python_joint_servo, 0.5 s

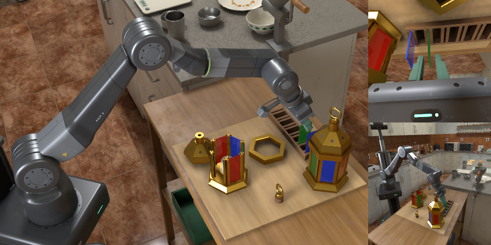R joints -39 58 50 2 47 -4, 691 426 927, 32 28 -91, -67 74 0, 22. Torso joints 437. Base. Camera 811 -728 1976, -30 68 -67, 94 33 -8
arm.servo_j([-0.674, 1.004, 0.879, 0.029, 0.823, -0.073])
arm.gripper.move(0.022)
torso.move(0.437)
base.move(0.000, 0.000, 0.000)

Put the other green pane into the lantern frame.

arm.servo_j([-0.671, 1.011, 0.874, 0.039, 0.816, -0.080])
arm.gripper.move(0.000)
